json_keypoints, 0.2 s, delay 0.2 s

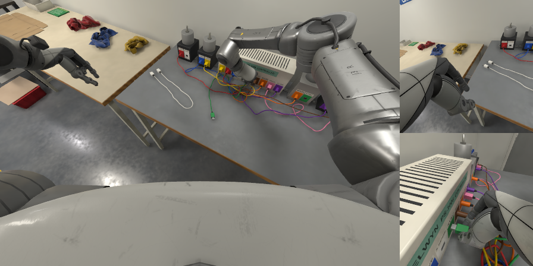R 729 -267 865, 39 -25 -88, -55 -84 0, 7, tips 16 32 135, 17 62 135, 7 49 67, -11 47 60. L 528 391 1049, 9 -33 -94, -97 -26 0, 11, tips 15 -31 135, 17 -70 136, 7 -47 81, -11 -43 72. Base. Head 0 62. Camera 120 2 1390, 47 0 -88, 0 -100 0
{"right": {"points": [682.0, -236.3, 971.6, 736.2, -255.6, 865.5, 721.6, -278.0, 865.5], "thumb": [15.5, 32.3, 134.5], "index": [17.2, 61.6, 135.2], "middle": [6.9, 48.9, 67.5], "ring": [-10.8, 47.0, 60.1]}, "left": {"points": [517.9, 430.1, 1162.1, 513.6, 386.6, 1049.3, 543.4, 394.6, 1049.3], "thumb": [15.3, -31.3, 134.7], "index": [16.5, -70.0, 135.6], "middle": [6.9, -46.7, 80.6], "ring": [-10.6, -43.3, 71.7]}, "base": [0.0, 0.0, 0.000], "head": [-0.001, 1.081]}

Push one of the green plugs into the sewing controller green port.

{"right": {"points": [684.1, -237.4, 972.7, 736.4, -259.5, 866.5, 725.5, -276.3, 866.5], "thumb": [11.6, 46.4, 130.7], "index": [19.7, 48.6, 130.7], "middle": [6.9, 48.1, 68.1], "ring": [-10.8, 47.0, 60.2]}, "left": {"points": [517.9, 430.1, 1162.0, 513.6, 386.6, 1049.2, 543.6, 394.6, 1049.2], "thumb": [14.8, -31.2, 134.7], "index": [15.8, -70.1, 135.8], "middle": [6.9, -47.0, 79.8], "ring": [-10.6, -43.3, 71.8]}}
